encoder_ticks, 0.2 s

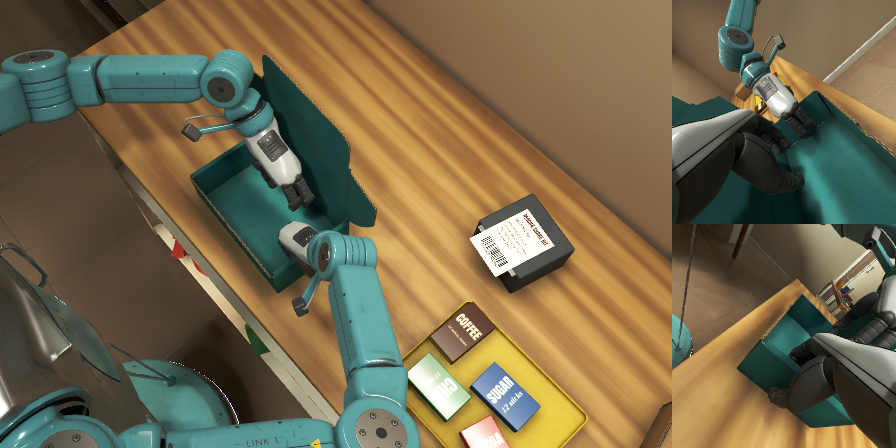R joints 75 41 -94 94 95 -42 -40, 464 -111 809, 0 0 -100, 13 99 0, 20, tips 16 32 123, 21 66 125, 4 67 125. L joints 67 14 -64 73 82 -66 -44, 516 -18 873, 1 -3 -100, 1 100 -3, 40, tips 15 -19 125, 21 -74 125, 4 -75 125. Torso joints 294. Base. Camera 217 -461 1858, 29 31 -90, 71 -71 -2
2902,2517,982,3113,3126,1575,1594,20,16,32,123,21,66,125,4,67,125,2812,2213,1316,2883,2982,1293,1543,40,15,-19,125,21,-74,125,4,-75,125,294,0,0,2048

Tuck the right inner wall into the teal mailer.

2901,2516,982,3111,3127,1576,1592,3,17,42,120,21,58,123,4,64,124,2844,2128,1305,2803,2989,1293,1468,41,15,-19,125,21,-74,125,4,-75,125,294,0,0,2048
